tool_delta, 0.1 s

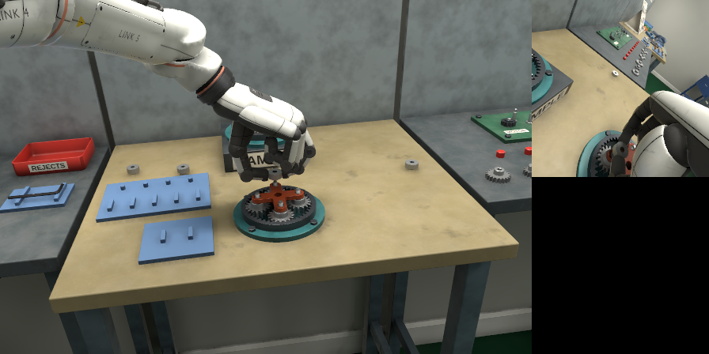R -3 387 710, 4 100 -1, 99 -3 12, 8, tips 25 45 154, 25 85 156, 9 64 89, -14 60 80, -31 59 72. Base. Camera 1289, -3 47 88, 100 6 0

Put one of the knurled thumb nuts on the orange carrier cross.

R501499505500499500492t501513495i502486494m500500500r500500500l501500500
